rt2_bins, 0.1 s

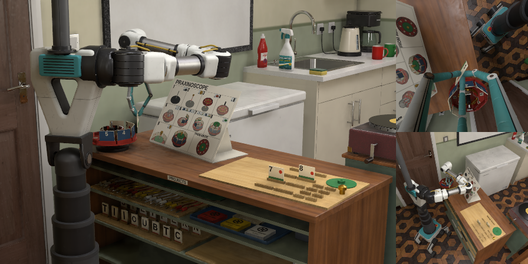R 469 -74 999, -1 0 -100, -27 96 0, 0, tips 0 -8 199, 5 3 198, -4 3 199. Base. Camera -1827 -902 1543, 94 24 -25, 24 -97 0

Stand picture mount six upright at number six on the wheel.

0 131 150 128 127 128 146 250 128 128 128 128 128 128 128 128 128 128 128 128
